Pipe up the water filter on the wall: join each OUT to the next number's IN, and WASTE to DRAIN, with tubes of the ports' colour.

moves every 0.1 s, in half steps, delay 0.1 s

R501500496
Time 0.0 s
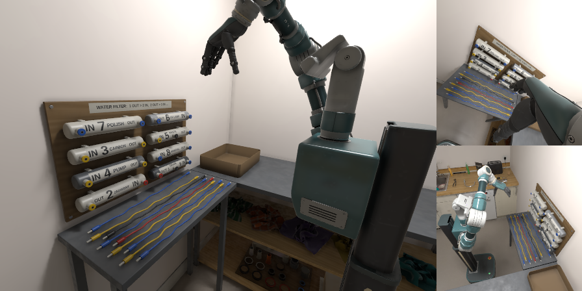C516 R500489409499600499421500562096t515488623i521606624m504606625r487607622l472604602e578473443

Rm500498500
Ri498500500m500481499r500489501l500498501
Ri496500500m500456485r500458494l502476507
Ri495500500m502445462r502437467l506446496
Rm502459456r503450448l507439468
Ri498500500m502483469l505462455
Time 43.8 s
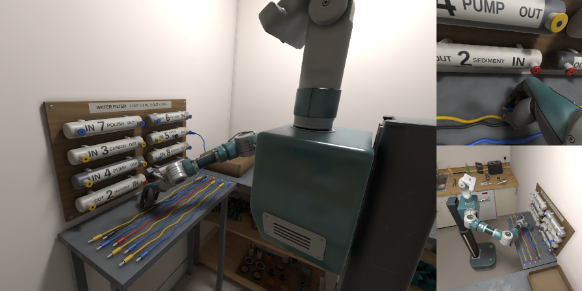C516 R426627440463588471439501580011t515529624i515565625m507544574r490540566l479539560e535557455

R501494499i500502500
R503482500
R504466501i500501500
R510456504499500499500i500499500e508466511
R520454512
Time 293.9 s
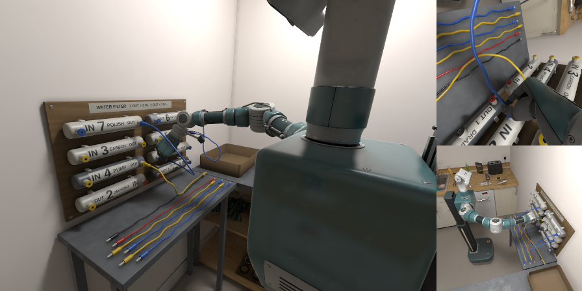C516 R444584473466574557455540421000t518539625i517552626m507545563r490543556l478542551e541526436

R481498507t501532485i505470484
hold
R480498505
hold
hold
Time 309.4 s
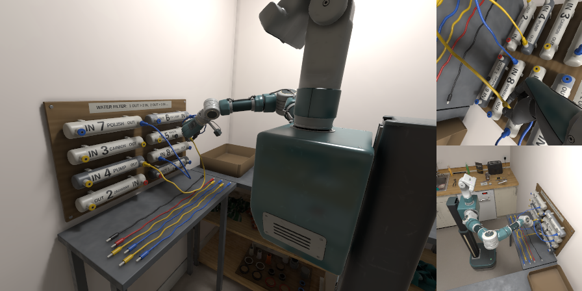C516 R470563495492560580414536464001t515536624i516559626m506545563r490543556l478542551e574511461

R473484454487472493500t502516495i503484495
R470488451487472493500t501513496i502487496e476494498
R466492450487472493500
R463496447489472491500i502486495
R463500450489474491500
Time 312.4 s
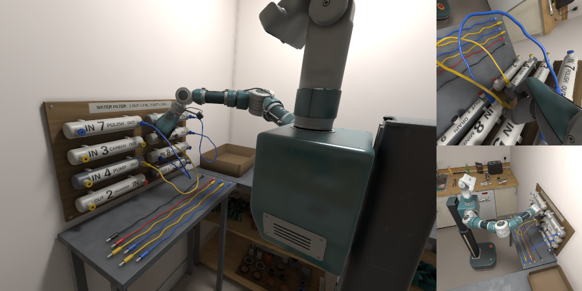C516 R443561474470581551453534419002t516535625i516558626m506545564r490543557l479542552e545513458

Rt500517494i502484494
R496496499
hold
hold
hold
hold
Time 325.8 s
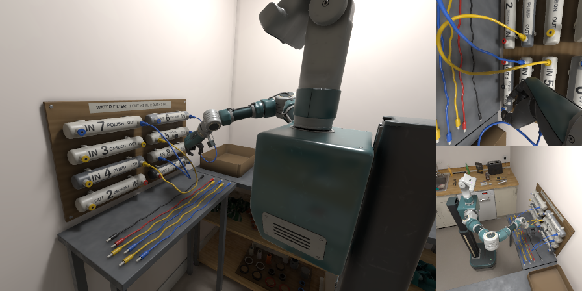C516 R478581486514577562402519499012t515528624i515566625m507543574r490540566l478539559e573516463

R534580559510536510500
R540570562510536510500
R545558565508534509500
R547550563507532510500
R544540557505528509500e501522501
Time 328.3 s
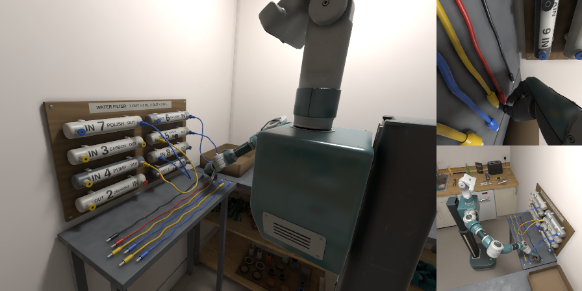C516 R503626522537572559415500553000t515541625i517553626m507543574r490540566l478539559e571541465

Rt500509496
Rt500501499i500499499m500500499r500500499l500500499
Rt500491500i499509500m500500502r500500501l500500501
Rt500487500i498512500r500500502l500500502
hold
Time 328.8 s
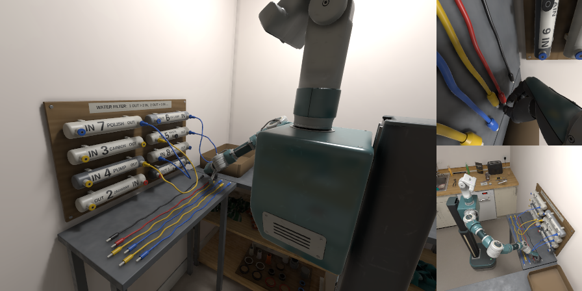C516 R503626522537572559415500553000t515538624i516556625m507543573r490540565l479539558e571541465

Ri499506500
hold
hold
hold
hold
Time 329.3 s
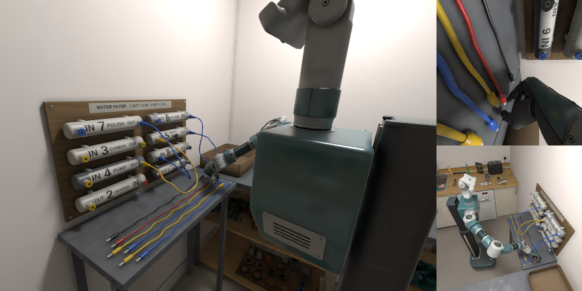C516 R503626522537572559415500553011t515529624i515565625m507544574r490540566l479540560e571541465

hold
R499498496501500501500
R495500491
R492500486
R489498480
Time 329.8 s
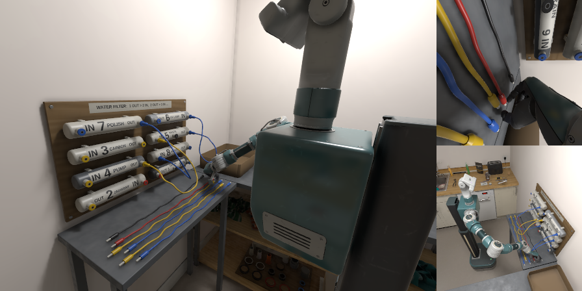C516 R502627521536572559415500552011t515529624i515565625m507544574r490540566l479540560e571542465

R486498474
R485498470
R486500471
R489500477
R495502486
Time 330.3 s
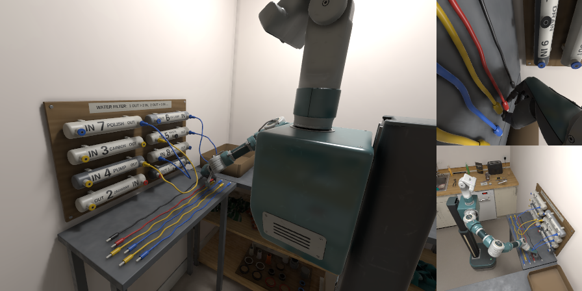C516 R498627515536572559415500553011t514529624i515565625m507544574r490540566l479540560e569542465

R499502493
hold
Rt501500501
hold
hold
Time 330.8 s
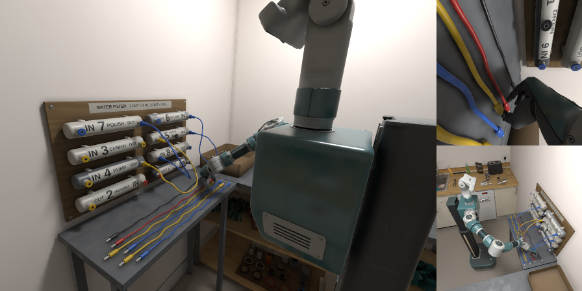C516 R498627514536572559415500552011t514529624i515565625m507544574r490540566l479540560e568543465

Rt502500500
Rt502502500
R500500500500498500500t501506500i500496501
R501500504500496500500
Rt501506500i501495500
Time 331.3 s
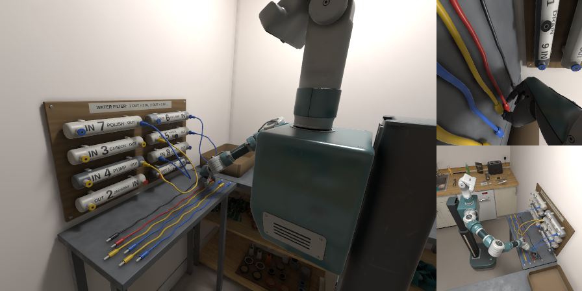C516 R497627514536572559414500552007t514532625i515563626m507544574r490540566l479540560e568543465

Rt500506500i501493500
Rt500502500i501493500
Rt501504498i501495498
Rt502509496i502491496m500500498r500500498l500500498
Rt502514495i502488495m500500497r500500497
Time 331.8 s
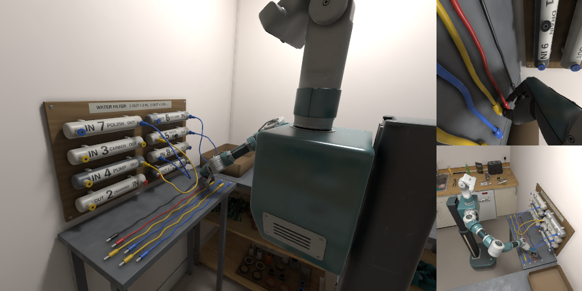C516 R497627515535572560414499551002t515534625i515560626m507544574r490540566l479540560e569543465

Rt501512496m500500497l501500497
Rm500500497r500500497
Rm500500497r500500497l501501498
Rm500500497l500500498
Rm500500497r500500497l500500498
hold
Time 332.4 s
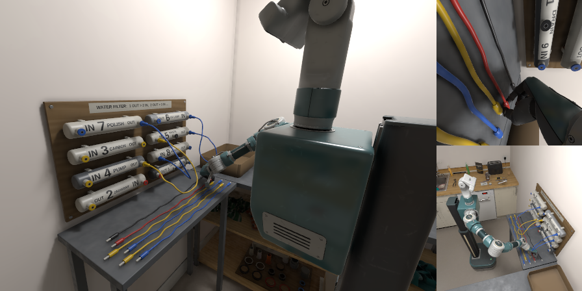C516 R498627515535572560414499551001t515536624i516560626m507544568r490540561l479540555e569543465

R503500497t501510497i502488496m500500497r500500497l500501498
R503498497t501509497m500500497l500501498
R503494497i502489496m500500497r499501498l500501498
Rt501508498i502490497m500501498l500501498
R499494499t501505499i501494498r500502499l500501499
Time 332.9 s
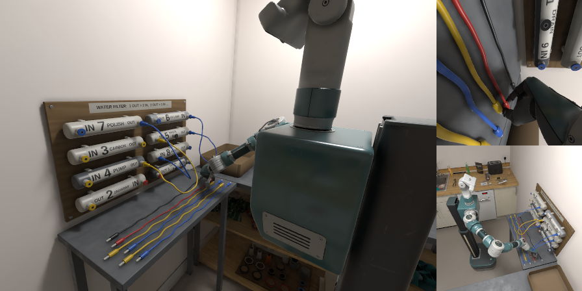C516 R498626515535572560414500551001t515535624i516559626m507544564r490541557l479541552e569542465

Rt500504499i500496499m499500502r500501501l500500501
Rt500505499r500500502l501499502
Rm500499503r500500503l501499503
R501488496t501509497i502491497
R501474496t501513496i502487496m500500499r500501499l500500499
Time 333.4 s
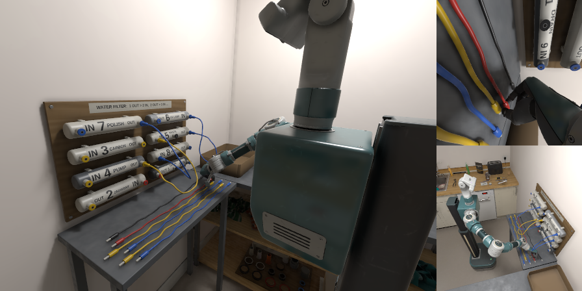C516 R498626515535572560414500551002t515535625i516560626m506544566r490542559l479541554e569542465

R502458490500496500500m500501498r500501497e513476502
R503446480497492497500
R506440458497484494500i502487495m500501498l500501498
R510438435496474493500r499501499e562482496
R511438420496468490500e565488493
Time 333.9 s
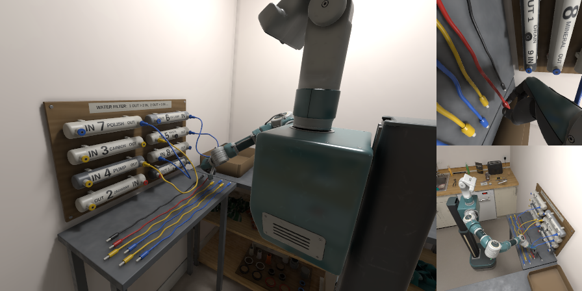C516 R498614509531572562410503543002t515535624i516559626m507545564r490543557l478541552e575536465

R510440412495466489500t502515495i503485495m500500499
R505440407496464487500t502518493i503483493r500500499
R503442405496462487500t502521492i503480492
R499442404497462486500t503523491i504477490
R493444407497464486500t503525490i505475489
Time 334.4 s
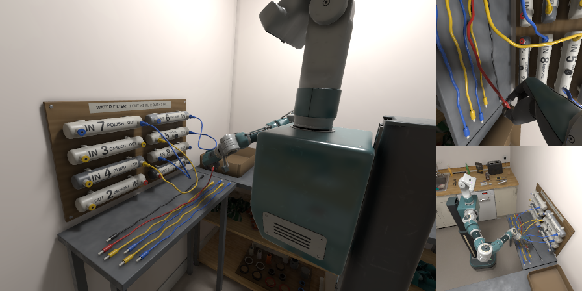C516 R499596483516572568401515508001t515536624i516559625m507545563r490543556l478542551e592531462

R483444408500464486500t503526489i505474488
R476444412502464487500e483468500
R465448417503464486500
R456454426503464486500t503523490i504476489
R446468438503464486500t502516495i502484494
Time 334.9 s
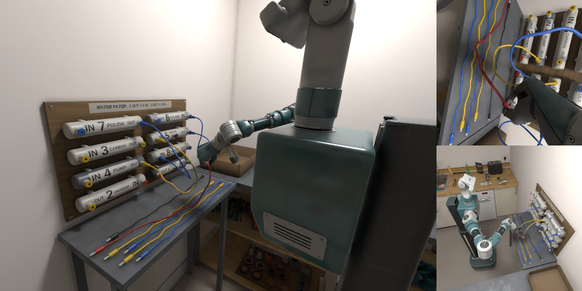C516 R492583463503570572406526478000t515536624i516558625m507545563r490543556l478542551e588524462

R437480452504464487500t501511497i501488496
R430500470505466485500e432474502
R425520489505466485500t502515495i503485495e429480499
R423540507505466485500t502518493i503482493e428494497
R423558521505466485500t503521492i504480492e428508497
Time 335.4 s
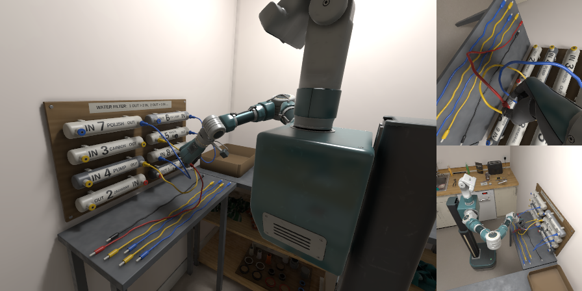C516 R473583456489567573422540451001t515536625i516559626m507545563r490543556l478542551e569517463

R424568531505468485500t503523491i504477490
R429570538505468485500t503526489i504474488
R436566540506470486500t503527488i502473487
R441558537507470487500
R454544530507472490500
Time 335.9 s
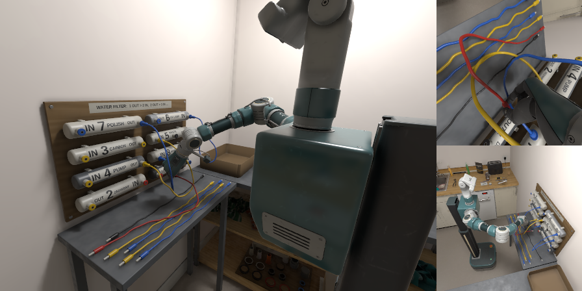C516 R453601466478567571446553434000t513537624i516558626m507545563r490543556l478542551e549521461

R464526523506476492500t504523491i504477490
R474510516506482494500t504525489i504474488e472508491
R479502509506486497500t503518494i503481493
R487498504504490499500t503513496i502487495
R494500500
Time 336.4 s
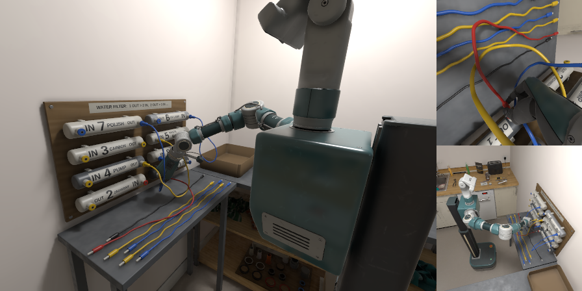C516 R445606471470565570462559429001t513536624i516559626m507545563r490543556l478542551e540526459

Ri502486495
hold
hold
hold
R499498499500506500500
R497498500500512500500
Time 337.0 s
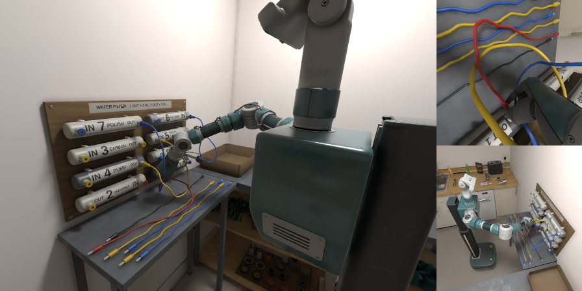C516 R444606472469565570463559428001t514536624i516559626m507545563r490543556l478542551e539526459

R494498500500512500500
R494498500500510500500
hold
hold
hold
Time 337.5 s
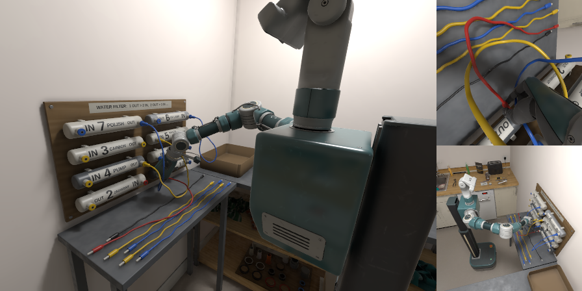C516 R443606472475565572457559432001t514536624i516559626m507545563r490543556l478542551e537526458

R500498497500502500500
R497498497
R496498499
R494500500
R493498501
R493498501
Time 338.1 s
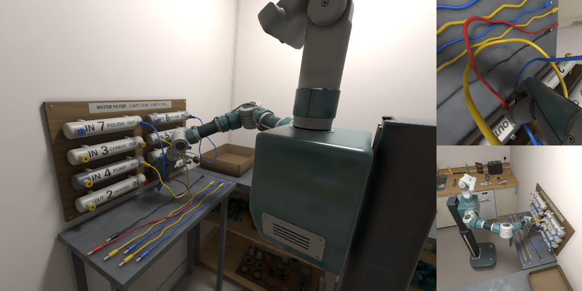C516 R443606473475565572456559432001t514536624i516559626m507545563r490543556l478542551e537526458

hold
Rt502516494i503483494
R499498499t502519493i503481493
Rt503522492i504478492
Rt503527488i505473487
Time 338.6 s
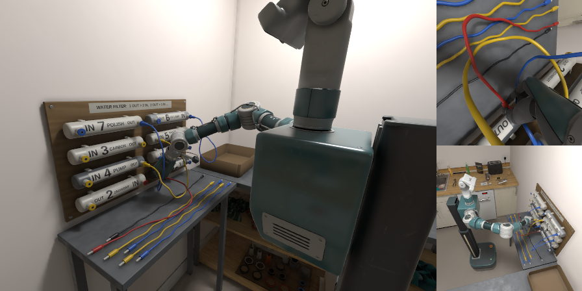C516 R442606473475565572456559432001t515536624i516559626m507545563r490543556l478542551e536527458

Rt505534483i507466482
R500498500t505535483i506465481
R499500501i506466481
R496500501
R493498501
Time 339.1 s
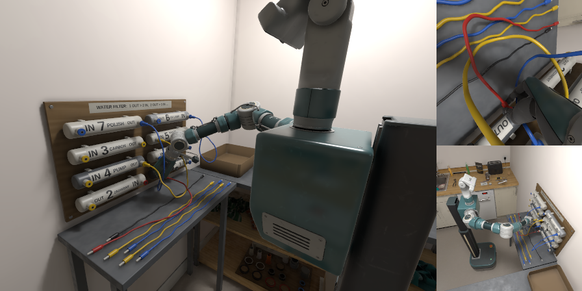C516 R442606474475565572456559432000t514536624i516558626m507545563r490543556l478542551e536527458

R491498503
R490500504
R490500504
R489500503
R489500503
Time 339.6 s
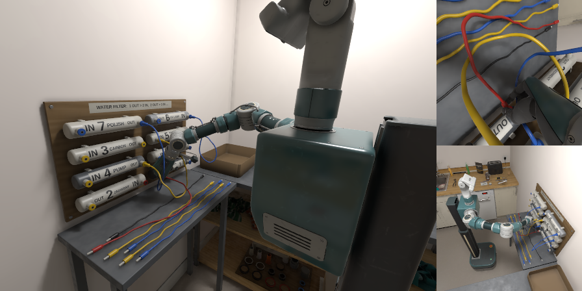C516 R440606474475565572456559432000t515536624i516558626m507545563r490543556l478542551e534528457

R487500504
R487500507
R486500508
R484500510
hold
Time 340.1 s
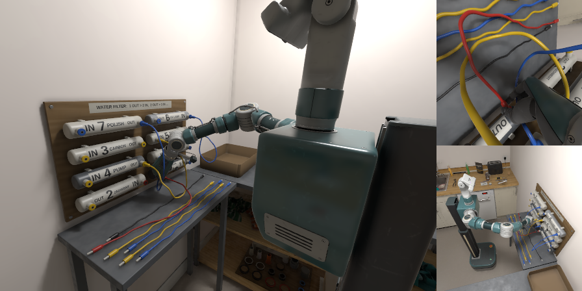C516 R439606474476565572456559432000t518536625i517557625m507545563r490543556l478542551e533528456

hold
hold
R494498503t501533484i505470484m500500501r500500501l500500501
R500498497t499519492i502483492m500500502r500499502l501499503
R507500496t498502498i500499498m500500506r500499505l501498507
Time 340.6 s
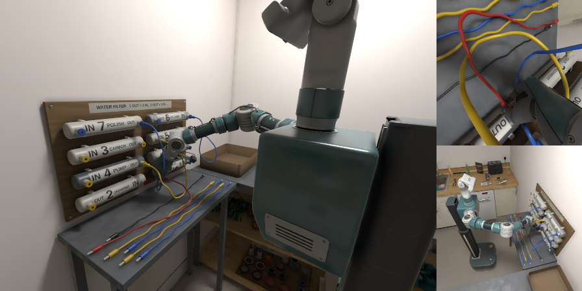C516 R439606474476565572456559432000t518536625i517557625m507545563r490543556l478542551e533528457

R514500492t498496499i500505500m500499506r500498505l500498505
R527502488t498496500i499506501m499499506e518490507
R536504482i499505501m499500505r500500502l500500502e522490509
R526502486r500500502e514496506
R511502495i499502500m500500504r500500502l501500502e504500501
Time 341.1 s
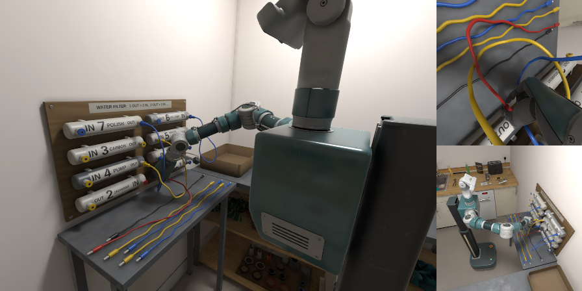C516 R444607472475565572456559432008t515531624i515563626m506544571r490541562l478539558e538526459

Rt500501500m500500505r500500502
Ri499500500m500500505r500500502
Ri500498500
Rm500501503r500499501
Rt500505500i500495500m500500499r500499501
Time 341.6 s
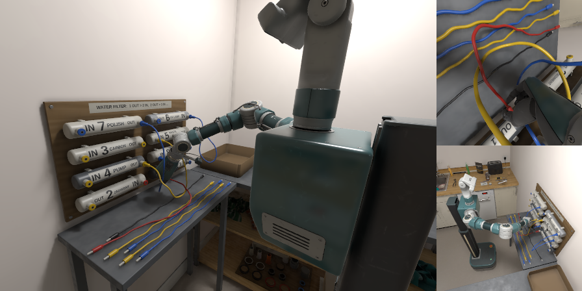C516 R445607472475565572456559432008t515531624i515564626m506543576r490541565l479539559e538526459

Ri501494500m500500498
Rt500505500i501493500
Rt500505500i501493500m500500499
Rt500505500i501493500
Rt500505500i501493499
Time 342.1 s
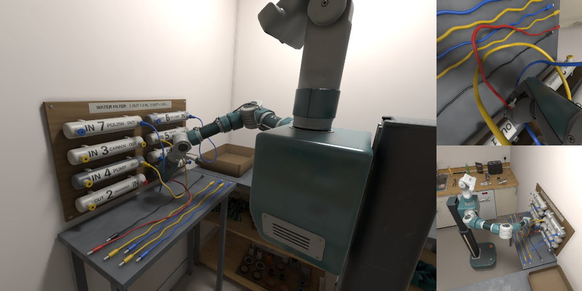C516 R445607472475565572456559432000t515537625i516556626m506543575r490540566l479539559e538526459

Rt500507500i501492498
Rt500508498
Rt501518493i503482493m500500498r500500498l500500499
Rt503528488i506471487m500500497r500500497l500500497
Rt503531486i506469485m500500497r500500497l501500497
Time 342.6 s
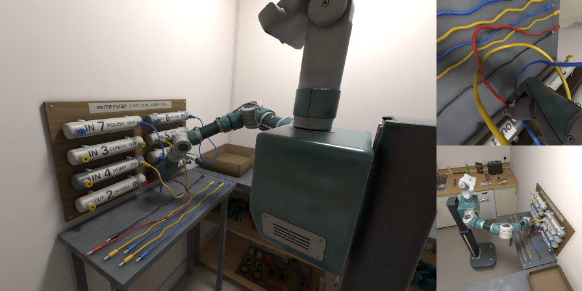C516 R445607472475565572456559432000t515538626i516554626m506543574r490540566l479539559e538526459

R499498499t501523491i504478491m500500497r500500497
R496498501t501517494i503485494m500500497r500500497l501501498
R493500501t500518493i503484493m500500497l501501498
R493500501t500522492i502480492m500500497r500500497l500500498
Rt500525490i502477489m500500497l500500498
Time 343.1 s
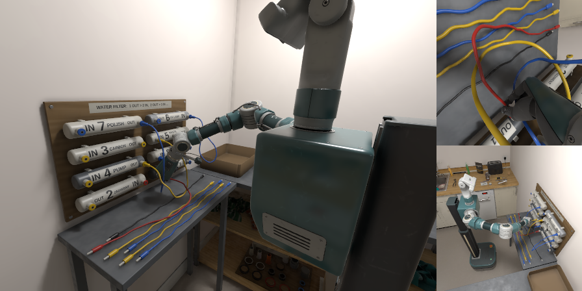C516 R445607472476565572456559432000t518538626i519552626m506544569r490540561l479540555e538526458

Rt501527489i503474488m500500497r500501497l500500498
Rt501530487i504472486m500500497l500501498
Rt502533485i505470484
Rm500501498r500501499l500501499
R490498501l500501499
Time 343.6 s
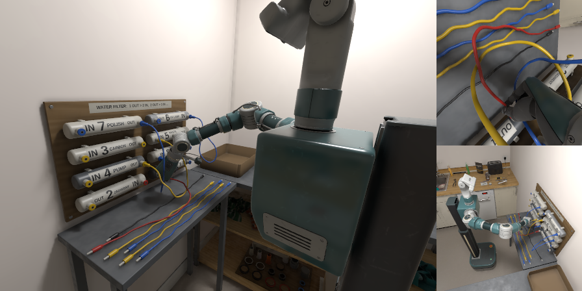C516 R445607472476565572456559432000t517538625i517551626m506544564r490541557l478541552e538526458

R487498501m500501499r499501499
R484498501r499501499
R483496503
R479496504501500501500r500501499
R477496505
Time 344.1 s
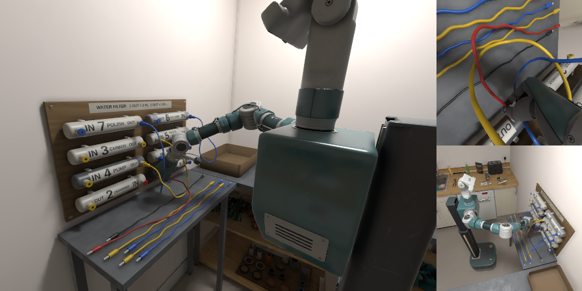C516 R444608472477566572456559432000t517538625i518551626m506545563r490542556l478542551e536527458

hold
hold
R480494508
hold
R479494507
R477496508
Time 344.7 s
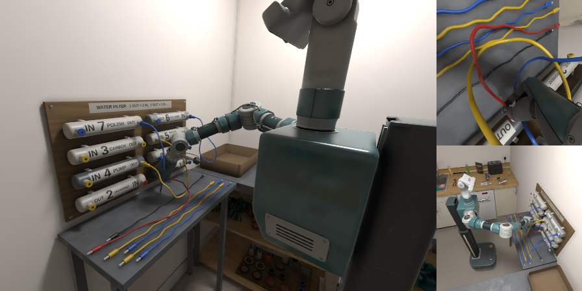C516 R444607472478566572456559432000t517538626i518551625m506545563r490543556l478542551e535527457

R476498509
R474498511
R476496512
hold
hold
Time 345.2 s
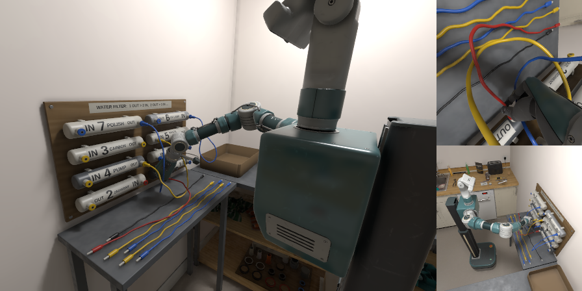C516 R443607472477565572456559432000t518538626i518550625m506545563r490543556l478542551e535527457

R480496505
hold
hold
R481496507
R487496504t500529487i503478488m500500501r500500501l500500501
